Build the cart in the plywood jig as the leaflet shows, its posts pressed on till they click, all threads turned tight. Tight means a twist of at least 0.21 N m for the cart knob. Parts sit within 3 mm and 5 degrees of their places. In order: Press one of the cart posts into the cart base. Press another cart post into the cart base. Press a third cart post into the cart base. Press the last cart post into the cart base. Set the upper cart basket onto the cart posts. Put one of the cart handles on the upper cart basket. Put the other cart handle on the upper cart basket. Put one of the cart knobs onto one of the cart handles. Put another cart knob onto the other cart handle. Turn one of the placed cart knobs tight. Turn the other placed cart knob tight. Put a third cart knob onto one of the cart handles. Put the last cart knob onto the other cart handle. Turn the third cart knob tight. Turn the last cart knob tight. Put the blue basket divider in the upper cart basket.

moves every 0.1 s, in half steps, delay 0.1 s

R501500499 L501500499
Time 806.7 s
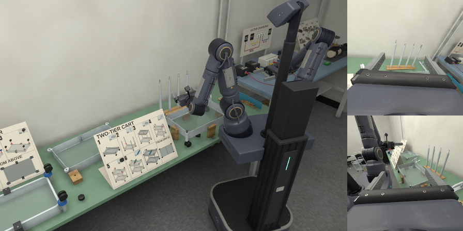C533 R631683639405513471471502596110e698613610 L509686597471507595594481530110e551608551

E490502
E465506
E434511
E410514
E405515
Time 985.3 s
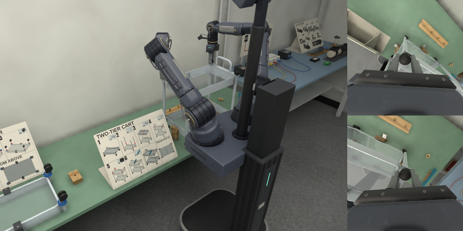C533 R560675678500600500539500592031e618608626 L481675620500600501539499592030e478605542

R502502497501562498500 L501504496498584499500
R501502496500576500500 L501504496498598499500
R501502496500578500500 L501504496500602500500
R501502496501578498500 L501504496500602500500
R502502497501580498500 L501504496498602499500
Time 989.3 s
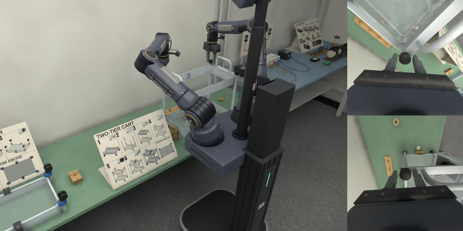C533 R560676678501600499578499438043e612602621 L482675620500600499495499400042e466618543

R500498497500392500500 L500498497502392501500
R500500497500392500500 L501498496502392501500
R501498498500390500500 L500498497502390501500
R501498498500390500500 L501498498500390500500
R500498497500390500500 L501500498501390498500
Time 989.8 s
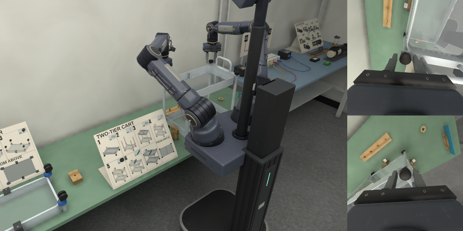C533 R560675678501600500594499534043e615605624 L482675620500600500582500443042e470613542

R500500497500390500500 L500500497502390501500
R500498497499390502500 L498498496502390501500
R501498498499394502500 L501498496500392500500
R501498498502392501500 L502498497500390500500
R500500497500392500500 L501500498500394500500
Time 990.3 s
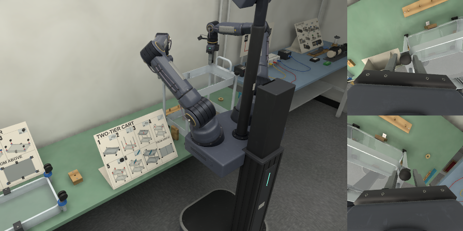C533 R560676678500600500529500596043e618608626 L481675620500600500595500532042e473609542

R501498496500390500500 L500498497500392500500
R500498497500392500500 L500498497502390501500
R500498497500392500500 L500498497502392501500
R500500497500392500500 L500500497500392500500
R501498498500392500500 L500498497500392500500
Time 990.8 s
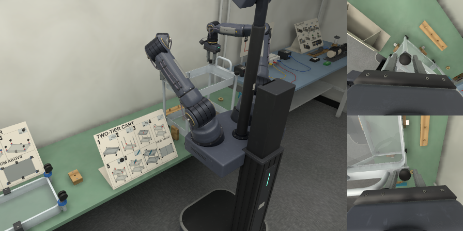C533 R560676678500600500426500567043e622613629 L481676620500600500511500599042e480604542

R500498497500392500500 L501498496500392500500
R501498496500392500500 L501498496500392500500
R501498496500392500500 L500500497500390500500
R500500497500390500500 L501498498500390500500
R500500497500400500460 L501498498500400500460
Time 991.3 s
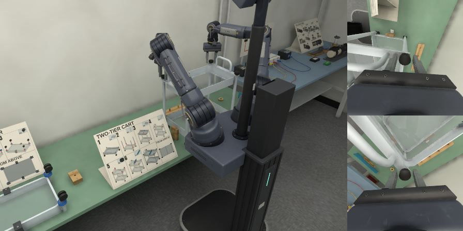C533 R560676678499600500404499472043e624618632 L482676620500600500421500561042e485600543

R500498497500434500460 L500498497500434500460
R500498497500474500460 L500498497500474500460
hold
hold
R500498497502500501469 L500500497502500501469
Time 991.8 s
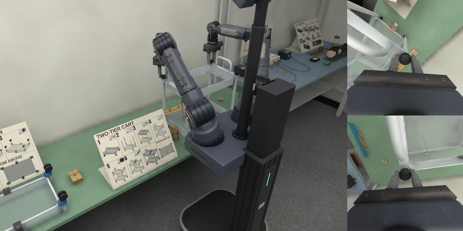C533 R560676678499600499417499445031e625620633 L482675620500600500406500535031e487599543

hold
L500500497500500500500
hold
hold
R500498497500546500500 L500500497500546500500
R500498497500590500500 L500500497500592500500
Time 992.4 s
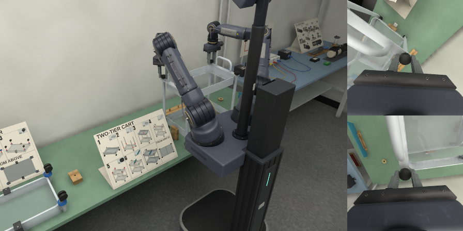C533 R560676678499600500414499448031e625619633 L482675620500600500408500539031e487599543

R500498497500606500500 L500500497500606500500
R500498497500610500500 L500500497500610500500
R500498497500608500500 L500500497500608500500
R500498497500610500500 L500500497500610500500
R500498497500610500500 L500500497500610500500
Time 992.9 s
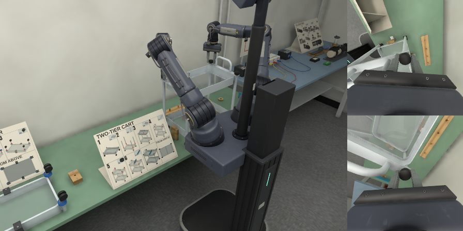C533 R560676678500600501416499554031e622613630 L482675620500600500495500600031e480603542

R500498497500606500500 L500500497500608500500
R500498497500610500500 L500500497500610500500
R500498497500610500500 L500500497500608500500
R500498497500608500500 L500500497500608500500
R500498497500608500500 L500500497500610500500
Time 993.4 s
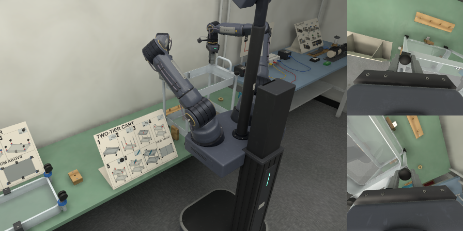C533 R560676678500600501502499600031e619609627 L482676620500600501582500557031e475607542

R500498497500610500500 L500500497498610499500
R500498497499610502500 L500500497498610499500
R500498497499608502500 L500500497500608500500
R500498497500602500500 L500500497500602500500
R498498499500578500500 L500500497500580500500
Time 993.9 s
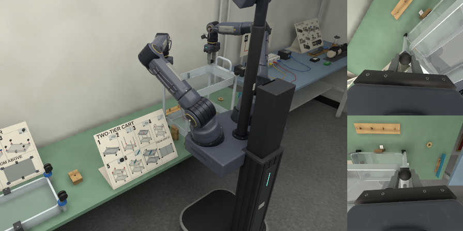C533 R560676678501600500586499551031e616605624 L482676620500600500591500459031e470613542

R498498499500550500500 L500500497500550500500
R498498499500540500500 L500500497500538500500
R500498500500536500500 L501500498500536500500
R501498498502536501500 L501500498500536500500
R501498498502540501500 L500498497500542500500
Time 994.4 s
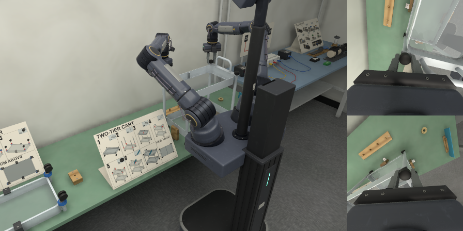C533 R560676678501600500599499513031e614604623 L482676620500600500568500427031e468615542

R498498499500566500500 L500500497500566500500
R498498499500594500500 L500500497500594500500
R500498497500606500500 L500500497500606500500
R501498498500608500500 L500500497500608500500
R501498498502608501500 L500500497500610500500
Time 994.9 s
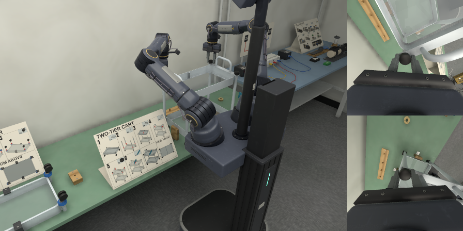C533 R560676678500600499575499434031e611601621 L482676620500600500490500401031e465619543

R501498498500606500500 L500500497500608500500
R501498498500608500500 L500500497500608500500
R501498498500610500500 L500500497499608502500
R501498498500608500500 L500500497499608502500
R501498498500600500512 L500498497500600500512
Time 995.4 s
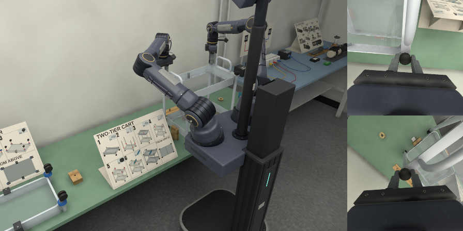C533 R560676678500600499483499401031e608599618 L482676620500600500410500457031e463624544

R500498497500564500500 L500498497500564500500
R500498497501524498500 L500498497499524502500
hold
R502498497500500500500
L501500498500500500500
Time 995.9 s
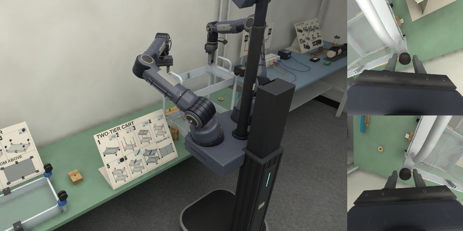C533 R560676678500600500456500410043e607598617 L481676620500600500401500485043e462625544

hold
hold
hold
R500498497500454500500 L501498498500454500500
R500498497500410500500 L501498498500410500500
R501500498500392500500 L501498496500392500500
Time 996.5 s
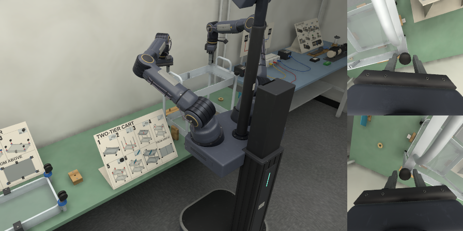C533 R560676678500600499487499401043e608599618 L482676620500600499411500454043e463624544

R501498498500390500500 L500498497502390501500
R500498497502392501500 L501498498502390501500
R500498497502392501500 L502498497500392500500
R501498498500392500500 L500498497500392500500
R501498498500392500500 L500498497502392501500
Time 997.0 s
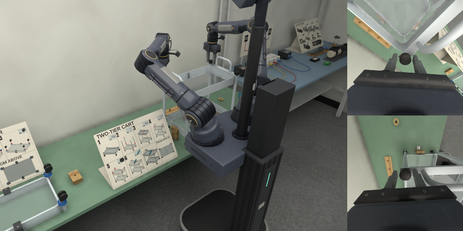C533 R560676678500600500578500437043e612601621 L482676620500600499493499400043e466618543

R500500497500390500500 L501498498502390501500
R501498496500390500500 L500498497501390498500
R501498498500392500500 L500500497501392498500
R501498498500392500500 L500498497502392501500
R501498498500394500500 L501498498502392501500
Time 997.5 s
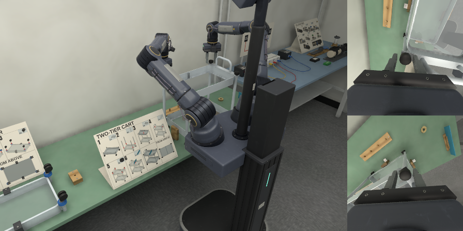C533 R560676678501600500594499534043e615605624 L481676620500600500582500443043e470613542

R500498497500390500500 L501498496500390500500
R500500497500390500500 L501498496500390500500
R501498496502390501500 L500500497500390500500
R500498497502390501500 L501498498500390500500
R500498497500392500500 L500498497500390500500
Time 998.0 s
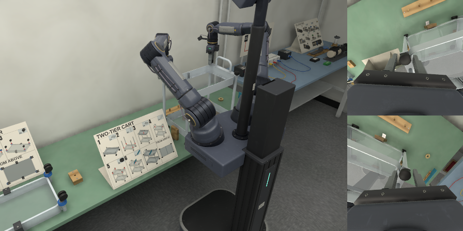C533 R560676678500600501519499598043e619608626 L482676620500600500591500541043e474608542

R500500497500390500500 L500498497500390500500
R501498498500392500500 L500498497502394501500
R501498496500392500500 L501498498500392503500
R500498497500392500500 L502500497500392500500
R501500498500392500500 L500500497500392500500
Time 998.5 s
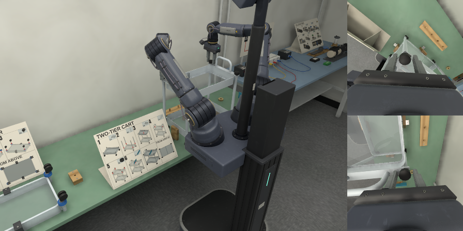C533 R560676678500600501426499567043e622612629 L482676620500600500512500599043e479604542

R500498497500392500500 L498498496500390500500
R501498496501392498500 L500498497500390500500
R501498496501390498500 L501498496500390500500
R500498497500390500500 L501498498500390500500
R501500498500398500460 L500498497500398500460
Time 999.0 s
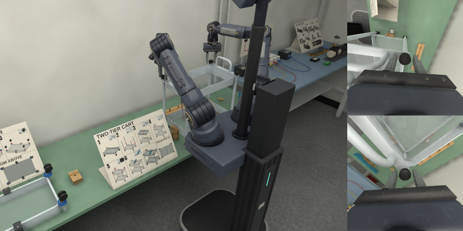C533 R560676678500600500402500482043e624616631 L481676620500600500428500569043e484601543

R500498497500434500460 L500498497500434500460
R498498496500474500460 L501498496500474500460
L500500497500496500461
R500498497500500500461
hold
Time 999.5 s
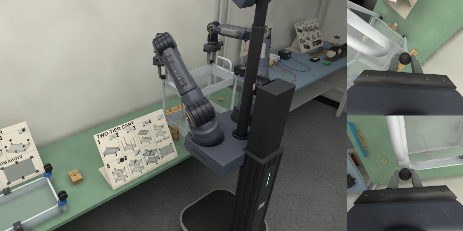C533 R560676678499600500417499445031e625619633 L482676620500600500406500535031e487599543

hold
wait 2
R500498497500546500500 L500500497500546500500
R500498497500592500500 L500500497500592500500
R500498497500608500500 L500500497500608500500
R500498497500606500500 L500500497500606500500
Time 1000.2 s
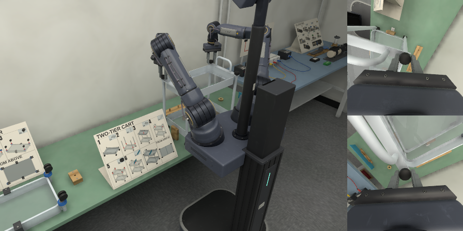C533 R560676678499600500400499495031e624616631 L482676620500600500438500578031e484601543

R500498497500608500500 L500500497500610500500
R500498497500608500500 L500500497500610500500
R500498497500610500500 L500500497500610500500
R500498497500610500500 L500500497500608500500
R500498497500612500500 L498500499498610499500
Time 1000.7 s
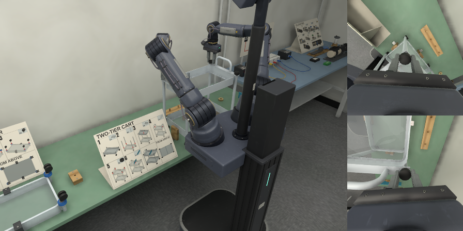C533 R560676678500600501445500583031e621611628 L482676620499600500536500593031e478605542

R500498497500606500500 L498500499498608499500
R500498497500606500500 L498500499500608500500
R500498497500610500500 L498500499500608500500
R500498497500610500500 L498500499500610500500
R500498497500610500500 L498500499501610498500
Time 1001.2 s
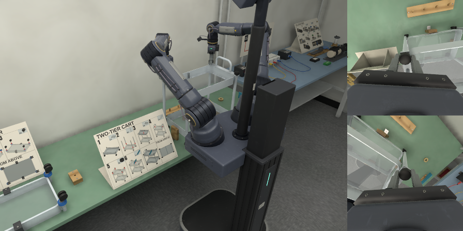C533 R560676678501600500541499591031e618607625 L482676620500600500598500519031e473610542

R500498497500610500500 L500500500501610498500
R498498499500610500500 L501500498500610500500
R498498499500610500500 L501500498500610500500
R498498499500608500500 L501500498500608500500
R500498500502608501500 L501500498498608499500
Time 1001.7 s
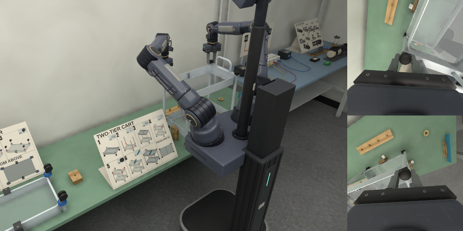C533 R560676678501600499599499511031e614604623 L482676620500600500566500425031e468615542

R501498498502608501500 L501500498498608499500
R500498497500610500500 L500500497500612500500
R500498497500606500500 L500500497498608499500
R500498497500608500500 L500500497498608499500
R501498498500610500500 L500500497500610500500
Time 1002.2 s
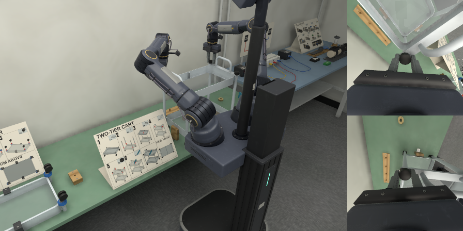C533 R560676678500600499561499421031e611601620 L482676620500600500470500404031e465620543

R501498498500610500500 L500500497500610500500
R501498498500610500500 L500500497500610500500
R501498498500608500500 L500500497500608500500
R501498498500600500512 L500500497500600500512
R500498497500566500500 L500498497500566500500
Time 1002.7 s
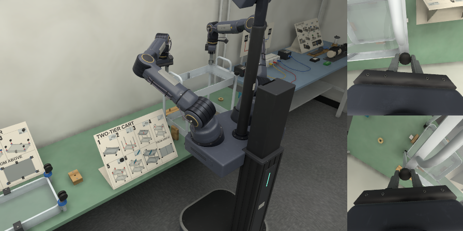C533 R560676678499600499466499406031e607598618 L482676620500600500403500474031e462625544

R500498497500526500500 L500498497499526502500
hold
L500498497500500500500
hold
hold
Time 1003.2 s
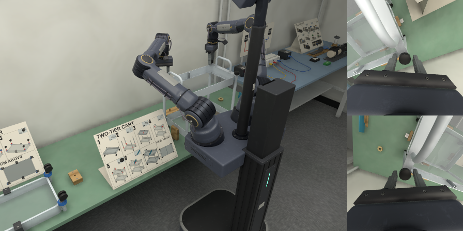C533 R560676678499600499456499410043e607598617 L481676620500600500401500485043e462625544

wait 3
R502498497500454500500 L501500498500454500500
R502498497500410500500 L501500498500408500500
R501498498500392500500 L502498497500392500500
R501498498501392498500 L500498497500392500500
R500498497502392501500 L500498497502390501500
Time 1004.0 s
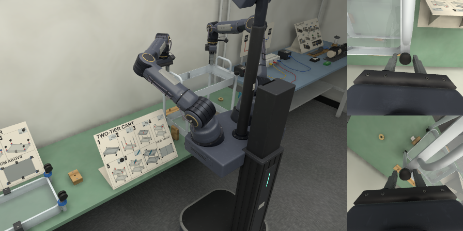C533 R560676678500600499508499400043e609599619 L482676620500600499423500437043e463623544

R500498497500392500500 L501498498502392501500
R501498498500392500500 L501498496500392500500
R500500497500392500500 L500500497500392500500
R501500496500390500500 L501498498500390500500
R502498497502390501500 L501498498502390501500
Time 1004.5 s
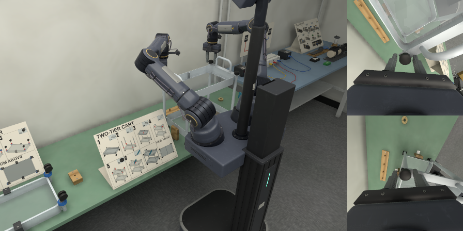C533 R560676678501600499593499464043e613603622 L482676620500600499524499403043e467616543

R501498498502390501500 L500498497502390501500
R500498497500392500500 L501498496500392500500
R500498497500392500500 L500498497500390500500
R500498497500392500500 L500498497502392501500
R501500498500390500500 L500498497502390501500
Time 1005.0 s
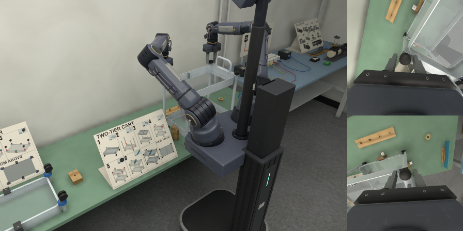C533 R560676678500600500579500561043e617606624 L481676620500600500596500471043e471611542

R501498498500392500500 L501500498500392500500
R500498497500390500500 L501498498500390500500
R500498497500390500500 L500498497502390501500
R500498497500390500500 L501498496502390501500
R501498496500392500500 L500498497500392500500
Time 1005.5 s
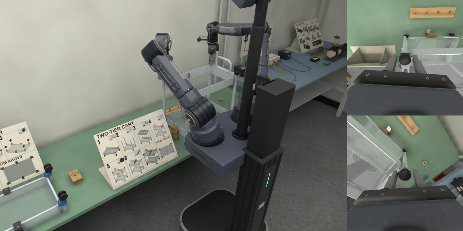C533 R560676678500600500488500599043e620610627 L481676620500600500574500567043e476606542

R500498497500394500500 L500498497500394500500
R500500497500390500500 L500500497500390500500
R500500497500392500500 L500500497500390500500
R500498497500394500500 L500498497500394500500
R500498497500390500500 L501498496500392500500
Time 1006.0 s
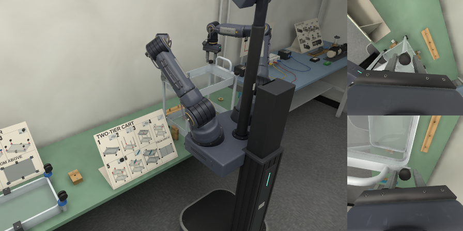C533 R560676678500600500409500542043e623614630 L481676620500600500481500598043e481602542

R502498497500390500500 L502498497500390500500
R500498497500390500500 L501498498499388502500
R500498497500400500460 L500498497499400502460
R500498497500434500460 L500500497500434500460
R501498496500474500460 L500500497500474500460
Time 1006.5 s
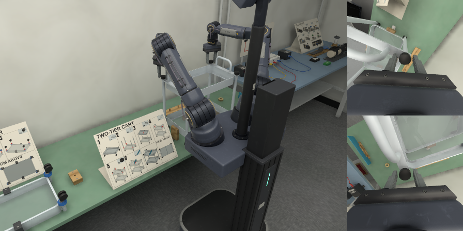C533 R560676678499600500411499455043e624619633 L482676620500600499411500546043e486600543

R501498496500494500467 L498498496502494501467
hold
hold
hold
hold
R500498497500546500500 L498498496500546500500
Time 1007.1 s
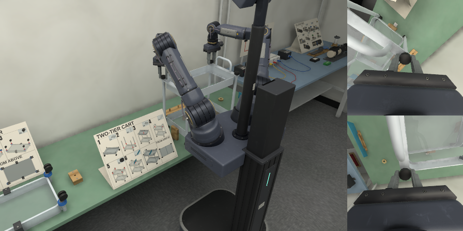C533 R560676678499600500417499444031e625619633 L482676620500600500406500535030e487599543

R500498497500592500500 L498498496500592500500
R500498497500610500500 L498498496500610500500
R500498497500610500500 L498498496500610500500
R500498497500610500500 L498498496500612500500
R500498497500608500500 L498498499500610500500
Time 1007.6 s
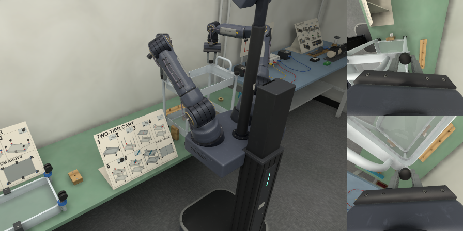C533 R560676678499600500407499536031e623614630 L482676620500600500475500597030e481603542

R500498497500608500500 L498498499500608500500
R500498497500608500500 L498498499500608500500
R500498497500608500500 L498498499500610500500
R500498497500608500500 L498498499500610500500
R500498497500610500500 L498498499500612500500
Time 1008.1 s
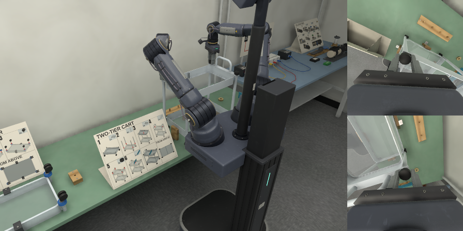C533 R560676678500600500481500598031e620609627 L482676620500600500569500572030e475607542

R500498497500610500500 L498498499500610500500
R500498497500608500500 L498498499500608500500
R500498497500608500500 L500498500500610500500
R498498499500608500500 L500498500500608500500
R498498499500608500500 L500498500500608500500
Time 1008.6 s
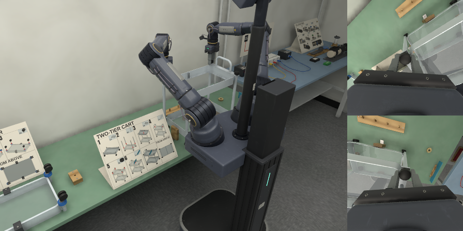C533 R560676678501600500574499567031e616605624 L481676620500600500598500478030e471612542

R498498499500610500500 L500498500500612500500
R498498499500610500500 L501498498500610500500
R500498497500610500500 L501498498500608500500
R500498497500604500500 L501498498500604500500
R500498500500576500500 L501498498498578499500
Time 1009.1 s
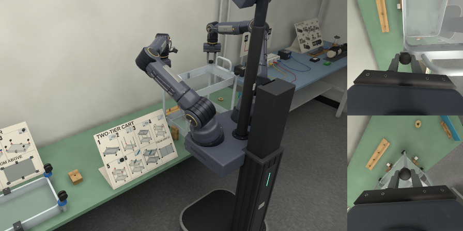C533 R560676678501600499596499471031e613602622 L481676620500600500532500405030e467617543

R500498500500550500500 L501498498498550499500
R501498498500538500500 L502498497498538499500
R501498498500536500500 L502498497498536499500
R500498497500536500500 L502498497498536499500
R500498497500540500500 L501498496500540500500
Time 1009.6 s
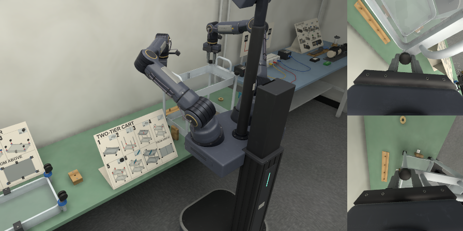C533 R560676678500600499577499436031e611601621 L481676620500600500492500400030e465619543

R500498497500566500500 L501498496500568500500
R500498497500592500500 L500498497498594499500
R501498498500606500500 L500498497498606499500
R501498498500610500500 L500498497499610502500
R501498498500608500500 L501498496499608502500
